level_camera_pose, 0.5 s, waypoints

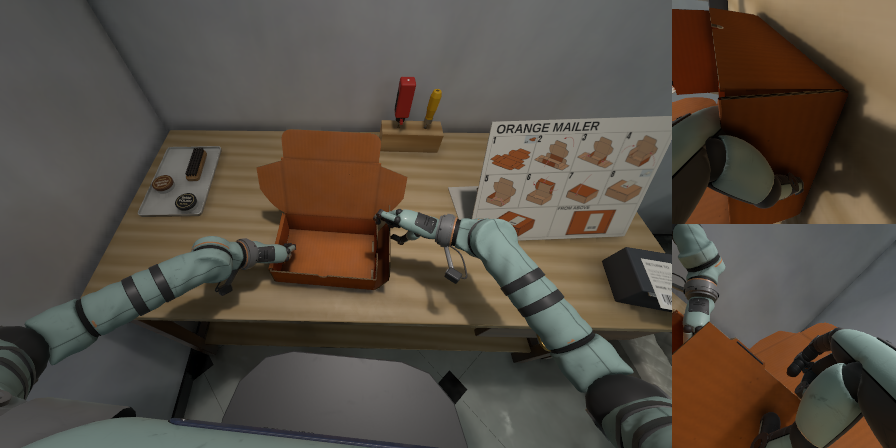R 99 521 328, -59 76 26, -69 -65 32, 25, tips 13 13 90, 13 66 91, 5 37 62. L -143 631 341, 2 78 63, -100 1 1, 3, tips 9 -31 104, 18 -46 104, 3 -48 104. Base. Head 5 52. Camera 654, -1 83 55, 100 1 0
R525630332441576526431435532025t500500500i500500500m500500500 L464658335502578563400501501003t500500500i500500500m500500500 B500500500 E500500

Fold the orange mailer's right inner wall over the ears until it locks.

R524630333443577528431437536024t501500500 L464660335503577564400503502000t508467482i498518490m501509496 E499499
